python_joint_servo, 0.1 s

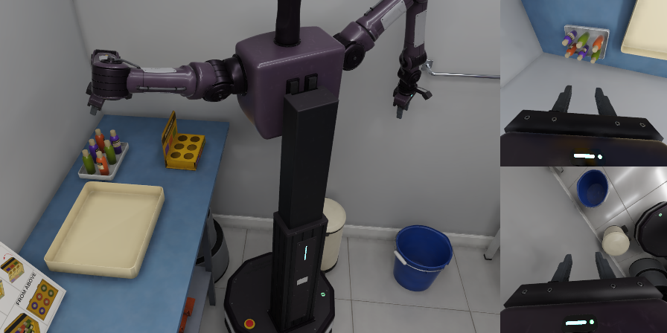R joints -2 129 -84 119 5 -3 66, 137 -598 1042, 14 -21 -97, -45 86 -26, 44. L joints 26 110 -41 111 -45 -11 161, 460 558 1185, 50 27 -82, -78 55 -30, 44. Torso joints 921. Base. Camera -1036 585 2109, 69 -29 -66, -40 -92 -1
right.servo_j([-0.039, 2.250, -1.471, 2.069, 0.093, -0.045, 1.147])
right.gripper.move(0.044)
left.servo_j([0.460, 1.918, -0.717, 1.934, -0.779, -0.185, 2.815])
left.gripper.move(0.044)
torso.move(0.921)
base.move(0.000, 0.000, 0.000)

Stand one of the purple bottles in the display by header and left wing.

right.servo_j([-0.038, 2.249, -1.477, 2.068, 0.099, -0.043, 1.145])
left.servo_j([0.464, 1.927, -0.723, 1.942, -0.774, -0.184, 2.819])
base.move(0.036, 0.003, -0.110)
